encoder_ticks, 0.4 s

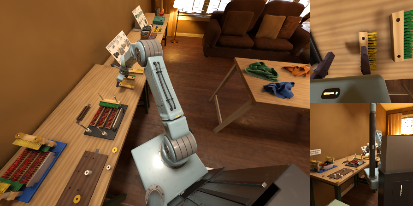R joints 6 50 13 81 11 39 103, 720 84 888, 29 37 -88, 78 -62 0, 71. Torso joints 489. Camera 4 150 1466, 52 -28 -81, -47 -88 0
2119,2612,2195,2973,2179,2490,3216,71,489

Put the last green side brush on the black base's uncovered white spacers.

2270,2766,2342,2768,2213,2545,3036,71,488
